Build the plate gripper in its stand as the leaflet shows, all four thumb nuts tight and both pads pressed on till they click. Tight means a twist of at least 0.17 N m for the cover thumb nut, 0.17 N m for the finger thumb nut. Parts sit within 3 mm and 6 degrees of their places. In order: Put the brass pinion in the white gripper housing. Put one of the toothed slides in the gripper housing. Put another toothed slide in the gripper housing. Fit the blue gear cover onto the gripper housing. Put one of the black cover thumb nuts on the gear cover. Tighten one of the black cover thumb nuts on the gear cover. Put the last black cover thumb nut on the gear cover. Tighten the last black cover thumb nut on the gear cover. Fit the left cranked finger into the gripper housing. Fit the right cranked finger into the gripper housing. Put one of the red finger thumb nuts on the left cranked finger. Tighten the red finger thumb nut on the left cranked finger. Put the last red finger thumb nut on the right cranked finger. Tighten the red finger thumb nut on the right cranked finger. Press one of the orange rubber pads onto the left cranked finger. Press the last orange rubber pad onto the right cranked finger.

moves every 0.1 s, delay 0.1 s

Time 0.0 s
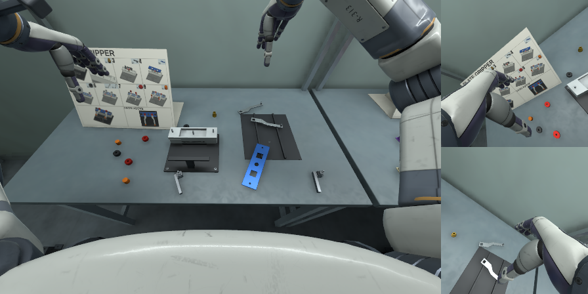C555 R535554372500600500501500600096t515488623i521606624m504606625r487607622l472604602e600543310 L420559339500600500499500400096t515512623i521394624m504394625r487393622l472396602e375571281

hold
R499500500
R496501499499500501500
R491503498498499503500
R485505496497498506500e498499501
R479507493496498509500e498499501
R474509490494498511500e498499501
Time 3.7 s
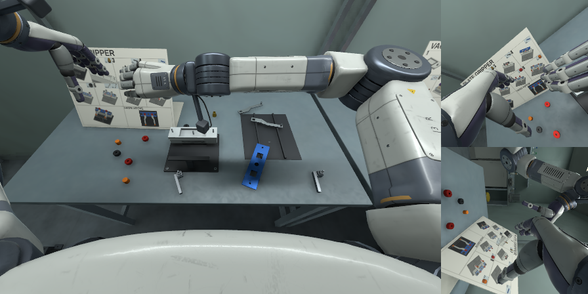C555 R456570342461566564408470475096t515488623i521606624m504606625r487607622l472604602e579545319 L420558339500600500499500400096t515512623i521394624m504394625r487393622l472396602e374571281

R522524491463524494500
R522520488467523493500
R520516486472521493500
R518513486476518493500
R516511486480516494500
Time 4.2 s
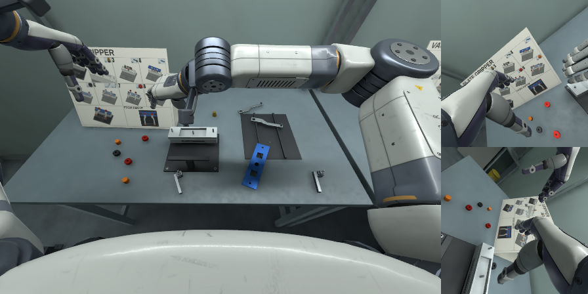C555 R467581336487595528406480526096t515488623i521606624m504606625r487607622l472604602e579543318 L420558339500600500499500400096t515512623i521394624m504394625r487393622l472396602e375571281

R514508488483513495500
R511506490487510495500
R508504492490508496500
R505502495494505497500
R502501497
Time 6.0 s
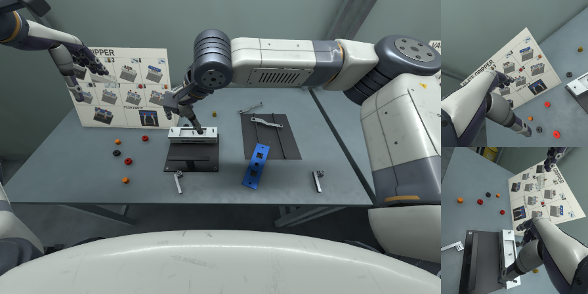C555 R475585329500600500414500551072t515488623i515605624m506544576r490540570l479538569e579542318 L420558339500600500499500400096t515512623i521394624m504394625r487393622l472396602e375571281

Rr500501499l500501497
hold
Rr500500499l500500499
hold
Rt500501501i500498501
R504504510t500512502i500482502
R510509525t500512501i500483501
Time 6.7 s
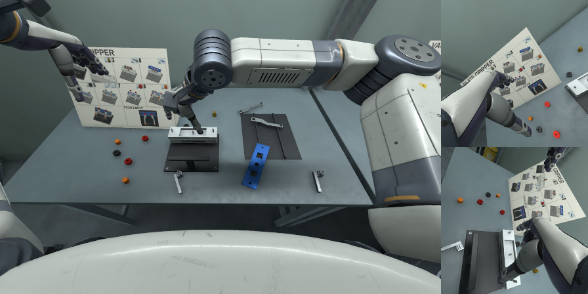C555 R475585329500600500414500550070t515488623i515604624m506543575r490540566l478539560e579542318 L420558339500600500499500400096t515512623i521394624m504394625r487393622l472396602e375571281

R516514540t500513501i500487500
R518516548i500490500
R519518551i500487500e509515499
R519518551t500503498i500488500e507514499
R519518551t500508499i500488500e503515500
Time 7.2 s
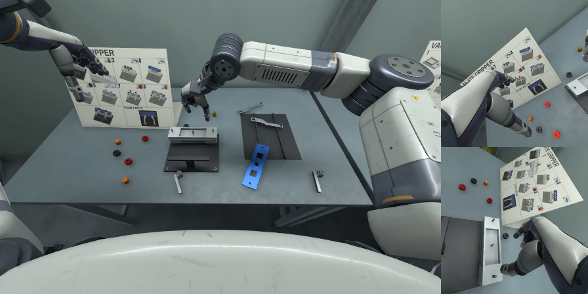C555 R483593350500600500414500550042t515504625i515578625m506543575r490540566l478539560e583549318 L420559339500600500499500400096t515512623i521394624m504394625r487393622l472396602e375571281

R519518551t500510500i500495500e500515500
R520517552t500511500i500495500
R520518552t500511500
R516519544t500511500
R512522532t500504500i500493499m500500499l501500499
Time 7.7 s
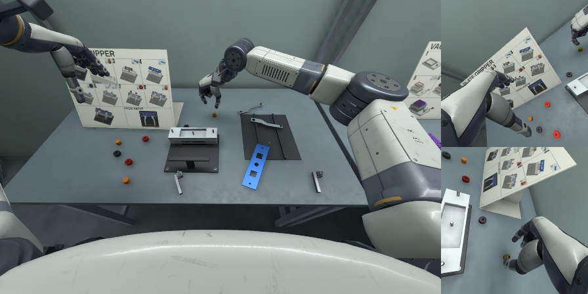C555 R493603376500600499414501550023t515519625i515570626m506543575r490540566l478539560e582557319 L420559339500600500499500400096t515512623i521394624m504394625r487393622l472396602e374571280

R506518518t501517496i502480494m500500497r500500498l501500497
Rt500505499i500495499m500501500r500499500l501500499
Rt499500500i499507501m500500501r500500501l500500501
Rt499494502
hold
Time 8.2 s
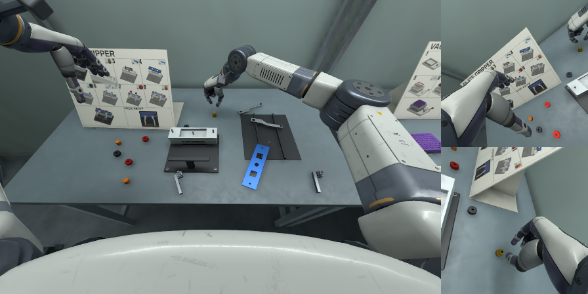C555 R495608383500600500414500551012t515527624i515564624m506544574r490540566l479539559e579562319 L420559339500600500499500400096t515512623i521394624m504394625r487393622l472396602e374571281

R500503500
R501513500
R501523499
R500526499e501512498
R500523500e500508499
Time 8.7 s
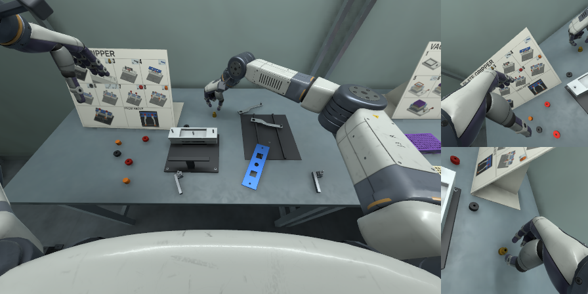C555 R495614383500600500414500551016t515525625i515568625m506543574r490540566l479539560e579564319 L420559339500600500499500400096t515512623i521394624m504394625r487393622l472396602e374571281

R500520500
R500516500
R499509500
R500503500
hold
